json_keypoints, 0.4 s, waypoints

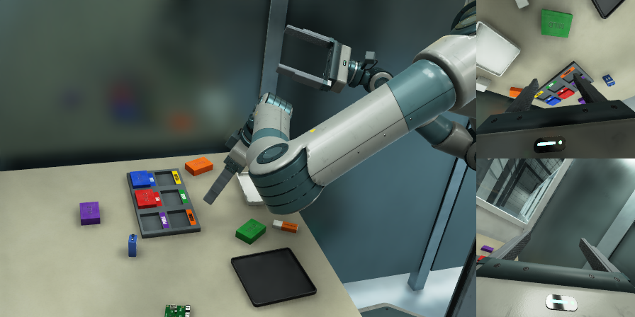R 523 -38 363, 91 34 25, 22 -89 40, 128. L 557 247 94, 42 4 -91, -5 100 2, 92. Camera 98 1354 945, 30 -79 -54, -91 -40 9
{"right": {"points": [414.0, -78.6, 333.0, 506.9, 27.5, 332.8, 539.2, -104.0, 392.5]}, "left": {"points": [506.7, 242.4, 202.9, 554.3, 302.9, 95.0, 559.6, 190.7, 93.0]}}

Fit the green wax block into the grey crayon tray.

{"right": {"points": [414.3, -78.6, 332.7, 507.2, 27.5, 332.5, 539.6, -104.0, 392.2]}, "left": {"points": [412.4, 272.0, 191.5, 468.9, 317.7, 80.7, 444.7, 208.0, 80.1]}}
